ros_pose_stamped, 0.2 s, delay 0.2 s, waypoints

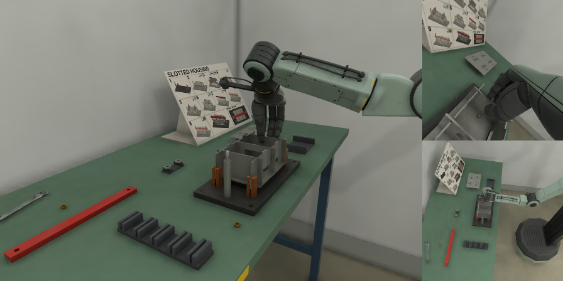R 717 -133 111, 2 -8 -100, 4 -100 8, 14, tips 20 40 149, 27 73 150, 5 74 150, -16 73 145. Base. Camera 494 685 390, 41 -85 -33, -90 -43 -2
pose: {position: {x: 0.7165, y: -0.1327, z: 0.1112}, orientation: {x: 0.999, y: 0.021, z: 0.008, w: 0.038}}
gripper: {position: 0.0143}
thumb: {thumb_x: 0.0200, thumb_y: 0.0398, thumb_z: 0.1487}
index: {index_x: 0.0271, index_y: 0.0726, index_z: 0.1500}
middle: {middle_x: 0.0049, middle_y: 0.0737, middle_z: 0.1498}
ring: {ring_x: -0.0161, ring_y: 0.0730, ring_z: 0.1454}
base: {forward: 0.0000, left: 0.0000, turn_left: 0.000}

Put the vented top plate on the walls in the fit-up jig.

pose: {position: {x: 0.7168, y: -0.1336, z: 0.1394}, orientation: {x: 0.999, y: 0.022, z: 0.008, w: 0.036}}
gripper: {position: 0.0137}
thumb: {thumb_x: 0.0200, thumb_y: 0.0399, thumb_z: 0.1487}
index: {index_x: 0.0274, index_y: 0.0725, index_z: 0.1501}
middle: {middle_x: 0.0059, middle_y: 0.0737, middle_z: 0.1498}
ring: {ring_x: -0.0161, ring_y: 0.0731, ring_z: 0.1453}
